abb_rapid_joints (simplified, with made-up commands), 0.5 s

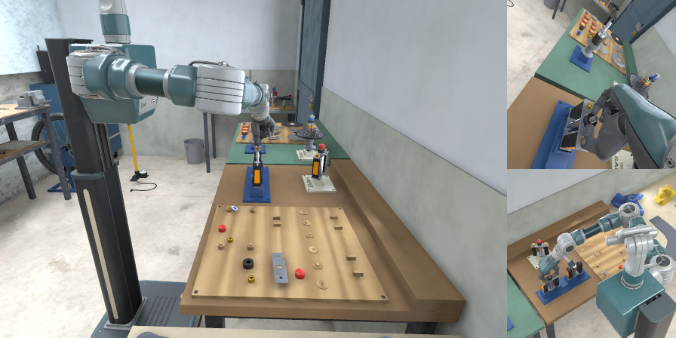R joints 87 20 -99 102 83 -44 2, 450 151 115, 1 0 -100, 15 99 0, 9, tips 17 30 106, 18 63 108, 7 43 71, -10 40 63, -21 39 57. Torso joints 731. Base. Camera 498 -869 440, -6 92 -38, 100 7 1
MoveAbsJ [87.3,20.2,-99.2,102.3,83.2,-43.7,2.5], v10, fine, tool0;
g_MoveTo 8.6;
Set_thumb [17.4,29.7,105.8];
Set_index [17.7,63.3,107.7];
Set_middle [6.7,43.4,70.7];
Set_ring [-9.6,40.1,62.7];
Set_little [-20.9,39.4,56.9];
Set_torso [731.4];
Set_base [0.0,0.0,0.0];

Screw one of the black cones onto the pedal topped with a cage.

MoveAbsJ [86.4,15.1,-98.8,112.2,47.6,-68.9,73.0], v80, fine, tool0;
g_MoveTo 0.0;
Set_thumb [18.2,39.6,101.9];
Set_index [19.7,52.3,102.7];
Set_middle [6.7,43.5,65.7];
Set_ring [-9.6,40.2,57.8];
Set_little [-20.8,40.2,53.1];
Set_torso [727.8];
Set_base [0.0,-0.1,0.0];
